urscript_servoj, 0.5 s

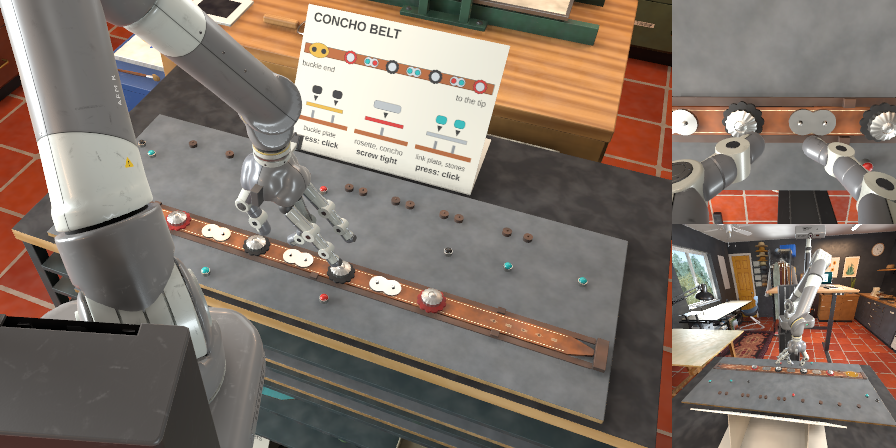R joints -33 36 -49 129 38 42 46, 460 -75 82, 0 0 -100, -35 -94 0, 35, tips 0 -30 176, 30 124 157, 0 28 178, -30 125 157. Torso joints 829. Base. Camera -344 -231 958, 69 5 -73, 7 -100 1
servoj([-0.5685, 0.6305, -0.8531, 2.2509, 0.6668, 0.7313, 0.8087])
rq_move(197)
set_thumb([0.000, -0.030, 0.176])
set_index([0.030, 0.124, 0.157])
set_middle([0.000, 0.028, 0.178])
set_ring([-0.030, 0.125, 0.157])
set_torso([0.829])
set_base([0.000, 0.000, 0.0000])

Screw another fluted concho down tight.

servoj([-0.3000, 0.5201, -0.6142, 2.2622, 0.4534, 0.6050, -0.0041])
rq_move(195)
set_index([0.030, 0.125, 0.157])
set_base([0.000, 0.000, 0.0002])
